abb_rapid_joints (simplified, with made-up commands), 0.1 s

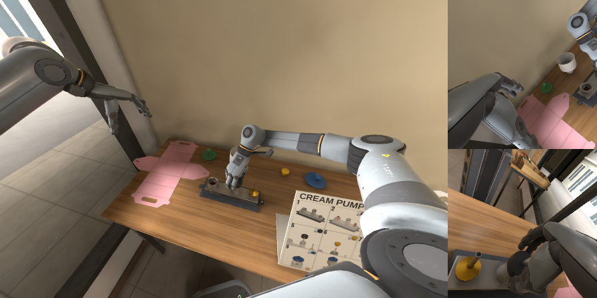R joints 60 61 -79 80 -56 74 73, 484 -164 946, 0 -1 -100, -58 81 -1, 53, tips 16 12 124, 27 81 125, 6 81 125, -13 41 66. L joints 62 70 -36 107 91 -74 6, 603 176 1235, 0 0 -100, -71 70 -1, 96, tips 17 13 122, 29 -106 123, 6 -107 125, -18 -107 121. Torso joints 743. Base. Camera 131 -20 1503, 71 -17 -69, -23 -97 0
T_ROB_R: MoveAbsJ [59.8,61.1,-79.1,79.9,-56.2,73.8,72.6], v10, fine, tool0;
T_ROB_R: g_MoveTo 52.7;
T_ROB_R: Set_thumb [16.3,11.7,123.7];
T_ROB_R: Set_index [26.6,80.7,124.7];
T_ROB_R: Set_middle [5.6,81.1,125.0];
T_ROB_R: Set_ring [-13.2,40.6,65.9];
T_ROB_L: MoveAbsJ [62.5,69.5,-36.1,107.2,90.8,-74.3,5.9], v10, fine, tool0;
T_ROB_L: g_MoveTo 96.0;
T_ROB_L: Set_thumb [16.9,12.7,122.0];
T_ROB_L: Set_index [29.1,-106.0,123.5];
T_ROB_L: Set_middle [5.6,-106.9,124.6];
T_ROB_L: Set_ring [-18.0,-107.0,121.0];
Set_torso [743.2];
Set_base [0.0,0.0,0.0];

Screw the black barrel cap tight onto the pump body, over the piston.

T_ROB_R: MoveAbsJ [65.4,52.9,-82.1,71.9,-61.7,89.0,53.0], v400, fine, tool0;
T_ROB_R: g_MoveTo 52.3;
T_ROB_R: Set_thumb [15.5,11.4,123.7];
T_ROB_R: Set_index [26.5,80.9,124.7];
T_ROB_R: Set_middle [5.6,80.8,125.0];
T_ROB_R: Set_ring [-13.3,40.7,66.3];
T_ROB_L: MoveAbsJ [62.4,69.7,-36.0,107.4,90.9,-74.3,6.0], v10, fine, tool0;
